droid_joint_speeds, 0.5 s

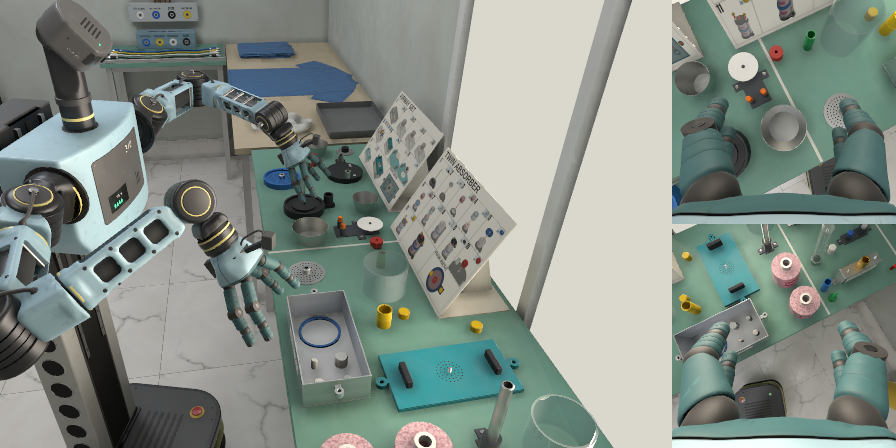R joints 71 72 -52 124 -114 91 -35, 505 -309 298, 57 -10 -82, -17 -99 0, 112, tips 19 -65 131, 19 65 131, -19 65 131, -19 -64 131. L joints 54 88 -57 124 -110 58 -59, 493 334 188, 55 -9 -83, -18 -98 -1, 112, tips 19 66 131, 19 -66 131, -19 -66 131, -19 66 131. Torso joints 723. Base. Camera 656 -954 885, -7 84 -54, 99 10 3

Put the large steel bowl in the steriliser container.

[0.00, 0.00, 0.00, 0.00, 0.00, 0.00, 0.00, 0.00, 0.000, 0.000, 0.000, 0.000, 0.000, 0.000, 0.000, 0.000, 0.000, 0.000, 0.000, 0.000, -0.22, -0.10, -0.16, -0.25, 0.07, -0.37, -0.52, 0.00, 0.000, 0.000, 0.000, 0.000, 0.000, 0.000, 0.000, 0.000, 0.000, 0.000, 0.000, 0.000, 0.000, 0.000, 0.000, 0.000]
